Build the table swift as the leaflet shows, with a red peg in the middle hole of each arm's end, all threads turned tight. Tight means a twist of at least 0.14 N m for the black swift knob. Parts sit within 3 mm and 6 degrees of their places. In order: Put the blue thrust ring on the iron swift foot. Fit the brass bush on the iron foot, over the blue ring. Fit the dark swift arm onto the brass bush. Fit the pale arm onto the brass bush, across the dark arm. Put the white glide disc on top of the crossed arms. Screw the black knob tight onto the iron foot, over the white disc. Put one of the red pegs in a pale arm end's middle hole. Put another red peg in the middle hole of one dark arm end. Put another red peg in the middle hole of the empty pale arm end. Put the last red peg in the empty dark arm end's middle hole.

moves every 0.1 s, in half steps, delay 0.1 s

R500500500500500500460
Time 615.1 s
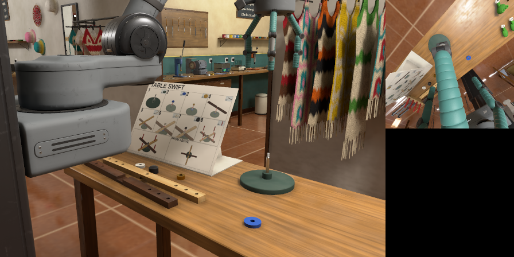C514 R552516471500600500572499430128e501436441

R497512490500500500460
R491530474500500500460
R483550455500500500460
R478564440500500500460
R476572434500500500460
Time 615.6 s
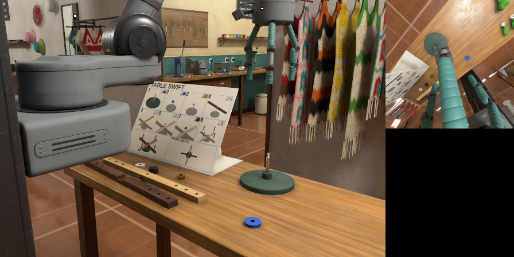C514 R548528461500600500572500431095e498434437

R476574434500500500460
R476576431500500500465
R476576431
R477574433
R477574433
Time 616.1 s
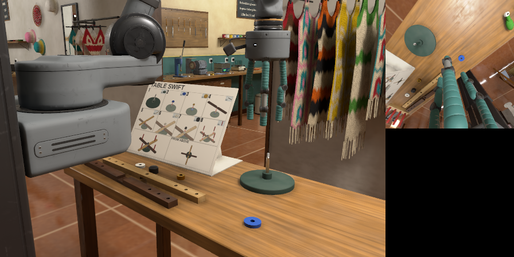C514 R542547444500600500572500431055e500433431

R477576436
R477580438
R480584446
R485588455
R489594465
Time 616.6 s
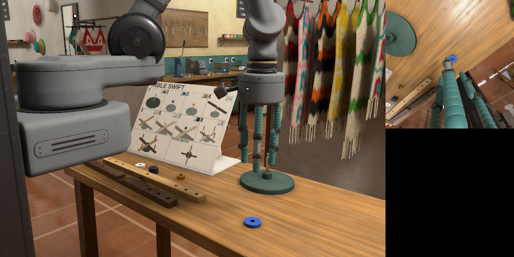C514 R536570428500600500572500431056e515441426

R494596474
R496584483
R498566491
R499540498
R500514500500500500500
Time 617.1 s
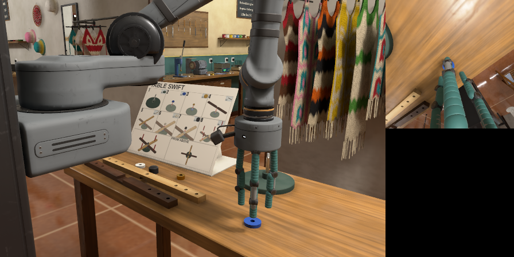C514 R535590424500600500572500431055e531457424

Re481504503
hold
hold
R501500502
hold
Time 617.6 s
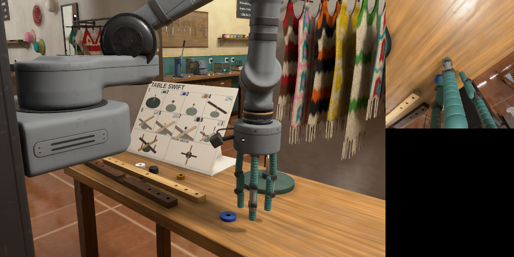C514 R535590424500600500572500431056e529457425

hold
hold
R484490509
R469480516
R455480525
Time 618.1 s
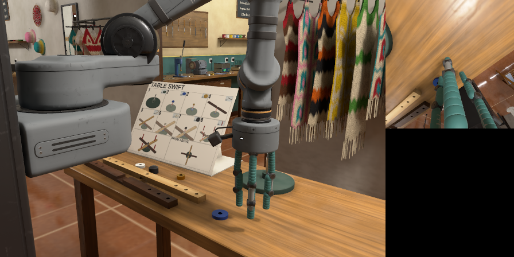C514 R532588426500600500572500431055e526455426

R448488528
R463508521e481506524
R484524509e496522511
R496520501e503520503
hold
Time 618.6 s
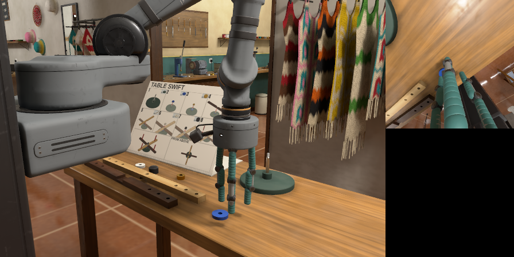C514 R524590430500600500572500431056e523457431

R500500500
hold
R497498503
R481484511e471484512
R464474520e449476520
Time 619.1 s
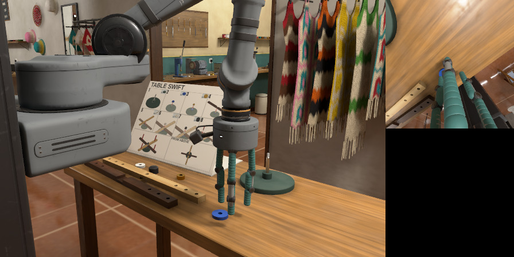C514 R521588432500600500572500431056e520455432

R463494518499500498500e461494522
R473522512
R490524506
hold
R500500500
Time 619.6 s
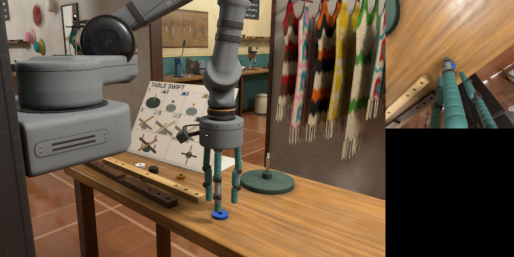C514 R517590434500600500572500431056e516457435

hold
hold
hold
hold
R500500500
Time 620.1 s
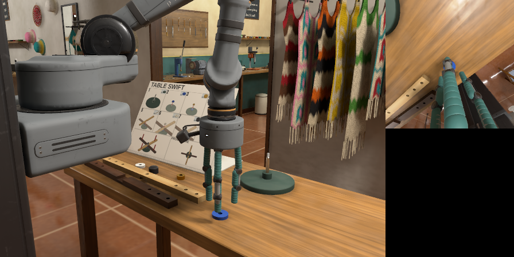C514 R516590434500600500572500431056e516457435

hold
hold
R501518502
R501536502
R500536500
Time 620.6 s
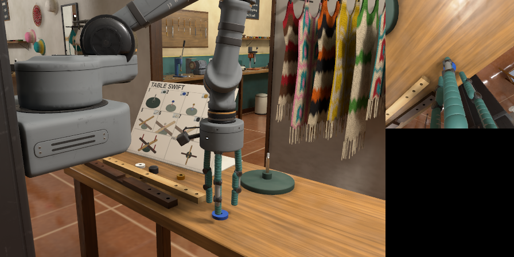C514 R516594435500600500572500431056e518461436

R502524499
R499512498
R500504500
hold
hold
R500500500500500500460
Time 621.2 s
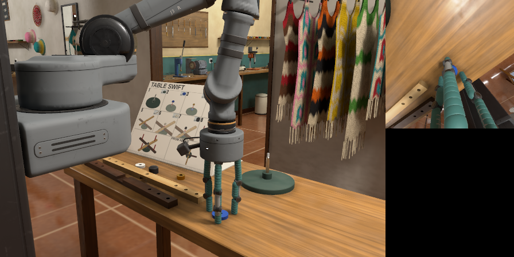C514 R516597435500600500572500431056e520465436

R500500500500500500460e478498495
R500500500500500500460e477498498
R497498500500500500460e492498499
R500500500500500500460
R502500499500500500490
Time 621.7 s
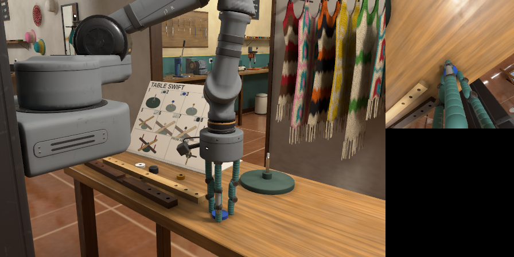C514 R516597435500600500572500431037e517464435

R500500500500500500490
R500500500500500500490
R500496500
R501476502
R504452505
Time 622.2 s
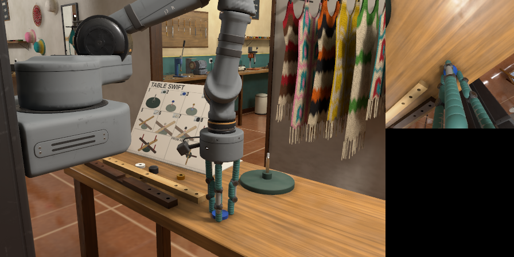C514 R516596435500600500572500431036e516462435

R514432520
R527426535e448436523
R542438553
R554456567
R562470576
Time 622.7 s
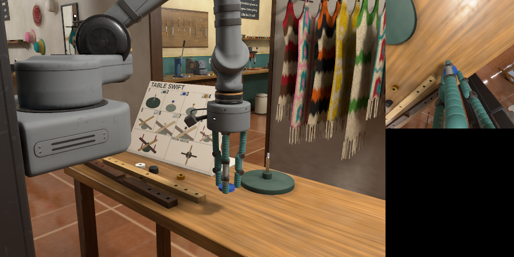C514 R523580443500600499572499431036e506449442

R563478581
R561480579
R560478577
R560478577
R562480576
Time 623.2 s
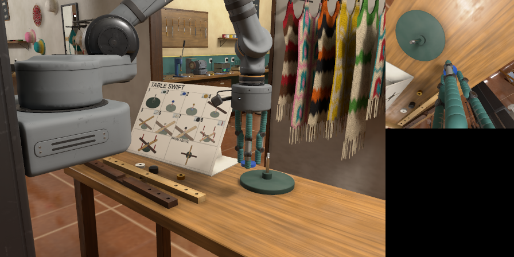C514 R540573464500600499572499431036e508452453

R562480576
R558482572
R544496555
R528510534
R513510515
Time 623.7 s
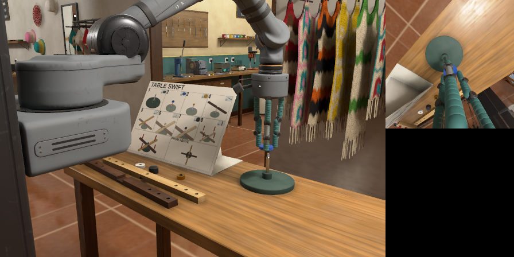C514 R555570482500600499572499431036e514460460

R504504505
hold
hold
hold
R501514502
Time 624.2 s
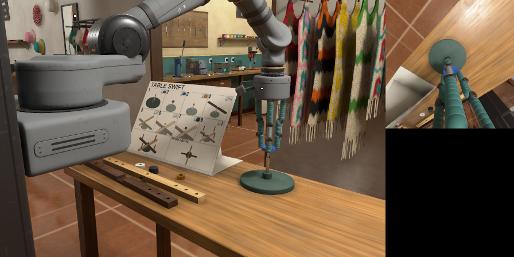C514 R556571483500600500572499431036e514461460

R503528503
R503534503
R501530502
R500518500
R500506500
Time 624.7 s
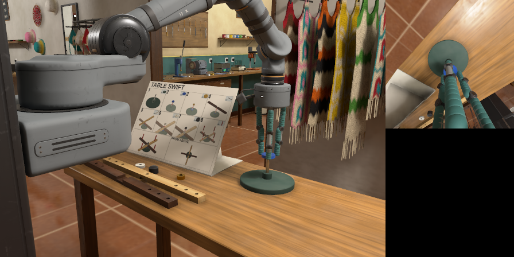C514 R556578484500600499572500431036e517466462

hold
hold
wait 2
R500498500
hold
R500500500501500502500
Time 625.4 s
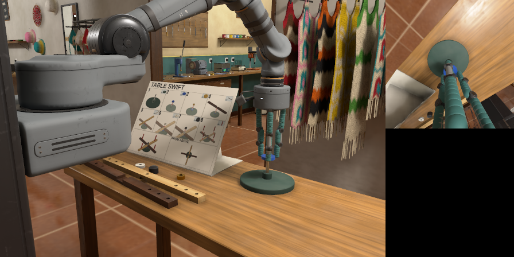C514 R556578484500600500572499431036e517465462

hold
R500500500
R498502501
R500516500
R500534500
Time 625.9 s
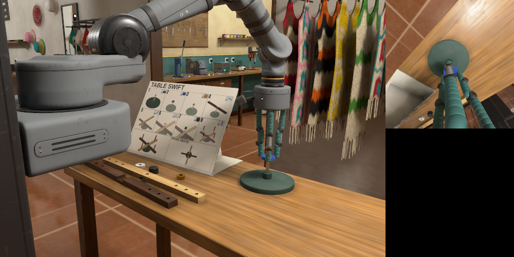C514 R556579484500600500572500431036e517466461

R500542500
R500542500
R500532500
R500522500
hold
